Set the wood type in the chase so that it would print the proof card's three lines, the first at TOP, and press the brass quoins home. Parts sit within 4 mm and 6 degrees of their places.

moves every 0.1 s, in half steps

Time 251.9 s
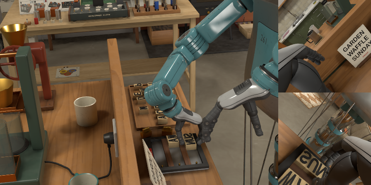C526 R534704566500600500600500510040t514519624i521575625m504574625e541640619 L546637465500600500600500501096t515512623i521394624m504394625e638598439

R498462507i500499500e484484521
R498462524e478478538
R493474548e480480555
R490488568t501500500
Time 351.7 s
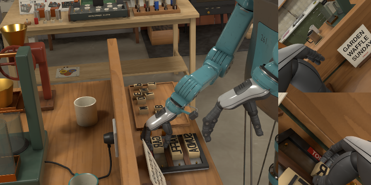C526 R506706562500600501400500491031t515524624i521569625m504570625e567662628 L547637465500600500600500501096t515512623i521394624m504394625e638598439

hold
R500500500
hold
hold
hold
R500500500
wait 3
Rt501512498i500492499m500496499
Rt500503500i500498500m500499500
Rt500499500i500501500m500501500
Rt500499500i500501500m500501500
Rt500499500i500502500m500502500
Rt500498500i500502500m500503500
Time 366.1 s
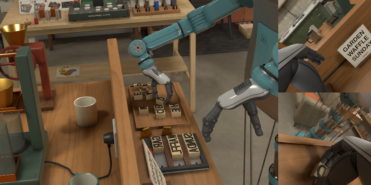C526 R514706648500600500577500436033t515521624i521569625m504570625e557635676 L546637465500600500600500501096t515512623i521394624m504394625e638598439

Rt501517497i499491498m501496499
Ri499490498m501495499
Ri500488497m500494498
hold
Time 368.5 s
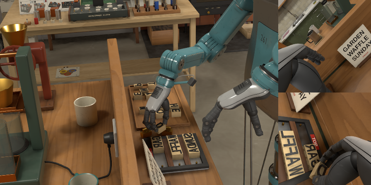C526 R509697579508599507424510435031t515523624i521569625m504570625e564657649 L546637465500600500600500501096t515512623i521394624m504394625e638598439

R495506405492570518500
R497508412495566518500e518518392
R499512429498552516500e508504415
R498514452498536513500
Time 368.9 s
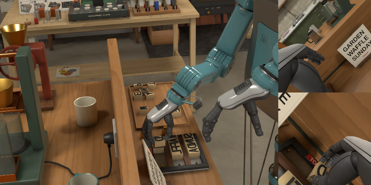C526 R507698560498600499402498479031t515523624i521569625m504570625e568662627 L547637465500600500600500501096t515512623i521394624m504394625e638598439

R499512476500518508500
hold
hold
R500500500
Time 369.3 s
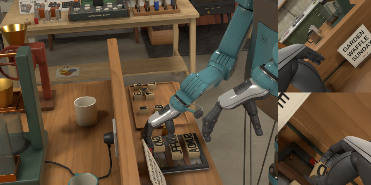C526 R507700555493600500401493491031t515523624i521569625m504570625e569662622 L546637465500600500600500501096t515512623i521394624m504394625e638598439

hold
R500504500500500503500
R501510501500502508500
R504516502500502508500
R503518500
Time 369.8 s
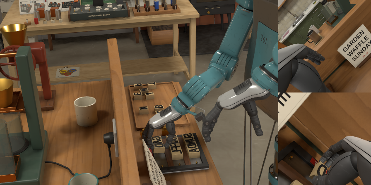C526 R507702555489599500401489492031t515523624i521569625m504570625e571663623 L546637465500600500600500501096t515512623i521394624m504394625e638598439

R503516500
R504508502
R501504501502500493500
R496506501502500484500
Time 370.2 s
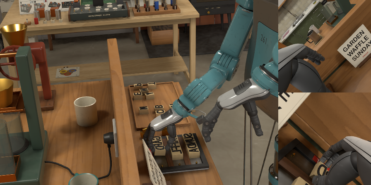C526 R507704555490600500401490492031t515523624i521569625m504570625e571663623 L546637465500600500600500501096t515512623i521394624m504394625e638598439

R494510500502500482500
R494512503500500486500
R496510504500500492500
hold
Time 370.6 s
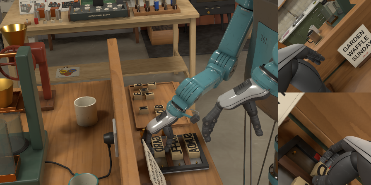C526 R507706556500600501400500492031t515523624i521569625m504570625e569662621 L546637465500600500600500501096t515512623i521394624m504394625e638598439

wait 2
Rt500508499i499494499m500498500
Rt500501500i500500501m500500501
Rt500499500i500501500m500501500
Rt500499500i500501500m500502500
Rt500498499i500502499m500502499
R500502500t500498500i500503500m500503500
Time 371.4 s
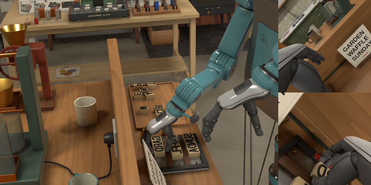C526 R507706556501600501400501492036t515521624i521570626m504572625e568662621 L546637465500600500600500501096t515512623i521394624m504394625e638598439

R500502500t500497500i500504500m500502500
Rt500498500i500504500
R500500500t500499500i500504500
R501498499
R501486499
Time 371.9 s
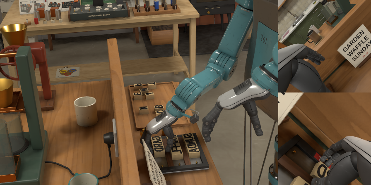C526 R507706556501600501400501492040t515519624i521575625m504574625e569662621 L546637465500600500600500501096t515512623i521394624m504394625e638598439

R501468499i500499500
R498460507500496500500i500499500
R497466525501490501500t500501500
R492478549501480501500m500501500e480496566
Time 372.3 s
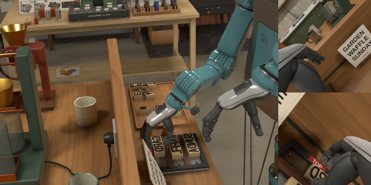C526 R507699558500600501401500488041t515518624i521574625m504574625e568662623 L546637465500600500600500501096t515512623i521394624m504394625e638598439

R488490572503470500500e478490596
R485498589503462500500e484484611
R483500599503458500500e490476620
R485500603503456500500
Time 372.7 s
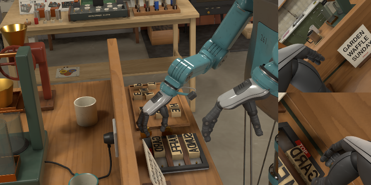C526 R504698576499600503407500463040t515519624i521574625m504574625e564658646 L546637465500600500600500501096t515512623i521394624m504394625e638598439

R485500606503454500500
R485500606503454500500
R485500606503456500500
R483500604501456501500
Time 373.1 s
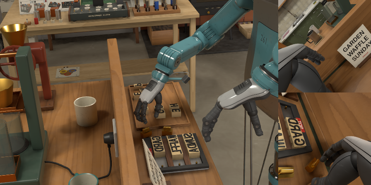C526 R501698598497600505425501434040t515519624i521574625m504574625e564647670 L546637465500600500600500501096t515512623i521394624m504394625e638598439

R483500604501456501500
R485500606501456501500
R485502606501454501500
R485500606501454501500
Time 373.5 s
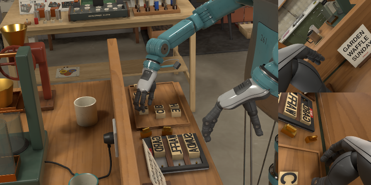C526 R497698621493600505450501413040t515519624i521574625m504574625e564631685 L546637465500600500600500501096t515512623i521394624m504394625e638598439

R483500604501456504500
R485500603500454503500
R486500604500454503500
R485502600500456503500
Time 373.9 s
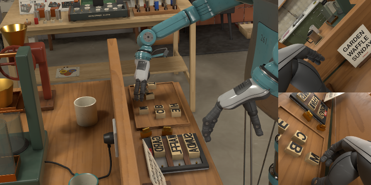C526 R494698644489599502481500402040t515519624i521574625m504574625e564626688 L546637465500600500600500501096t515512623i521394624m504394625e638598439

R485510594500458503500
R488514578500464503500
R491516558501472501500
R495512535501482501500
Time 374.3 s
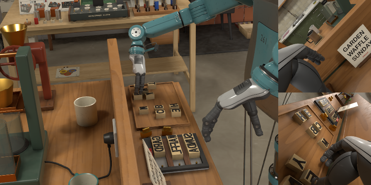C526 R491700661487599498506499400040t515519624i521574625m504574625e558629683 L546637465500600500600500501096t515512623i521394624m504394625e638598439

hold
R500502503
hold
hold
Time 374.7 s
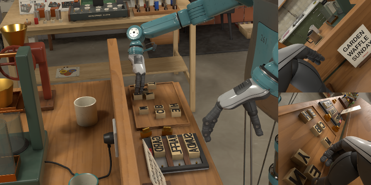C526 R491701662487599498510499400040t515519624i521574625m504574625e557629682 L546637465500600500600500501096t515512623i521394624m504394625e638598439

R500504500503500500500t500503500i500497500m501497500
R499506501t500505500i500495500m501495500
Rt500505500m500495500
R500504500t500502500i500499500m500499500
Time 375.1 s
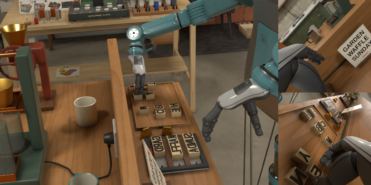C526 R491702663487599499510501400032t515523624i521570625m504570625e556629681 L546637465500600500600500501096t515512623i521394624m504394625e638598439

R500512500t500507498i500496499m500498499
R501522501t500501500i500499500m500499500
R500522500t500506499i500496499m500497499
R500518500t501509498i499494499m500496499
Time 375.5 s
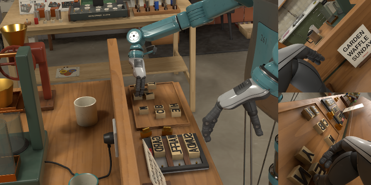C526 R491705663487599499510500400026t515527624i521567625m504568625e556631679 L546637465500600500600500501096t515512623i521394624m504394625e638598439

Rt500498501i500501501m500500501
Rt499495501i500503501m500502501
Rt499494501i500503501
Rt500497500i500501500
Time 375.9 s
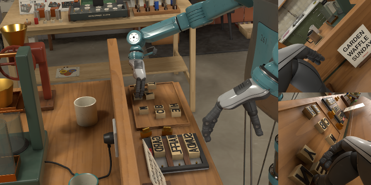C526 R491706663486599499510501400028t515525624i521568626m504569625e555631679 L546637465500600500600500501096t515512623i521394624m504394625e638598439

Rt500499500
Rt500505500i500494500m500495500
hold
Rt500505500i500494500m500495500
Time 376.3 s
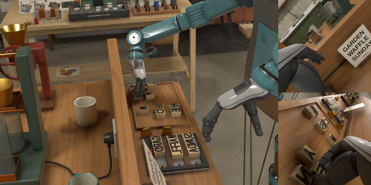C526 R491706663487599499510501400022t515528624i521564626m504565626e555631679 L546637465500600500600500501096t515512623i521394624m504394625e638598439

Rt500499500i500498500m500495500
Rt500504499i500496499m500499499
Rt501511497i500493497m500498498
Rt502517495i500490496m500497498
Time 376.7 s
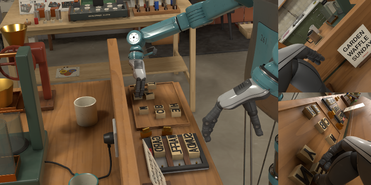C526 R491706663487599499510501400020t515528624i521562625m504564625e555631679 L546637465500600500600500501096t515512623i521394624m504394625e638598439

Rt502517495m500496498
hold
Rt501515496i499490497
R500498500m500495499
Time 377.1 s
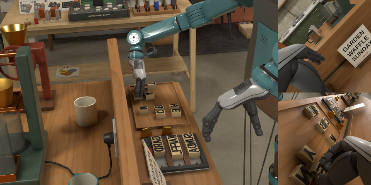C526 R491706663487599499510501400019t515529624i522563625m504564625e555631679 L546637465500600500600500501096t515512623i521394624m504394625e638598439

R500494500
R500480500
R499462499
R507458496508508500500
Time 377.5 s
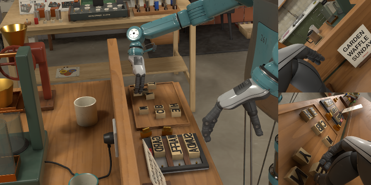C526 R491701662486599500509501400019t515529624i521563625m504564625e556630681 L546637465500600500600500501096t515512623i521394624m504394625e638598439

R520466486517522500500
R536476474523536501500
R550486463524548499500
R556494458520556498500
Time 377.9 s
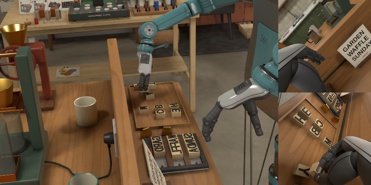C526 R499697658490597521480519404019t515529624i521563625m504564625e567620693 L546637465500600500600500501096t515512623i521394624m504394625e638598439

R559500458503560500500
R559506460487560507500
R557512467477552511500
R546516473477540514500
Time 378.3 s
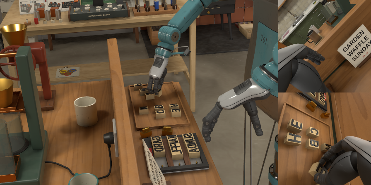C526 R510698651493598518447512416019t515529624i521563625m504564625e573610699 L546637465500600500600500501096t515512623i521394624m504394625e638598439

R533520480478528512500
R519530488487514507500
R507536496
R500532500
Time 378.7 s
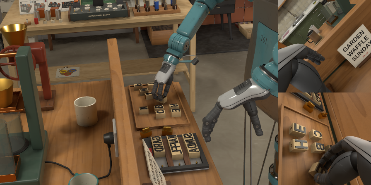C526 R515705648490599510436501423019t515529624i521563625m504564625e576611700 L546637465500600500600500501096t515512623i521394624m504394625e638598439

R499520501
R499510501
hold
hold
Rt501510498i499494499m500497499
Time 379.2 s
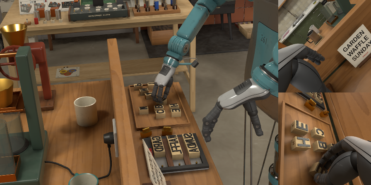C526 R515707648490599510436501423019t515529624i521563625m504564625e576614699 L546637465500600500600500501096t515512623i521394624m504394625e638598439

Rt500502500i500498500m500499500
Rt500499500i500501500m500501500
Rt500499500i500502500m500502500
Rt500499500m500502500
Rt500498500i500502500m500503500
hold
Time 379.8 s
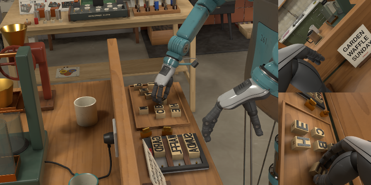C526 R515707648490599510436501423026t515526624i521566626m504567626e576614699 L546637465500600500600500501096t515512623i521394624m504394625e638598439

Ri500503500m500502500
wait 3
R500498500
R501492501
R501476501
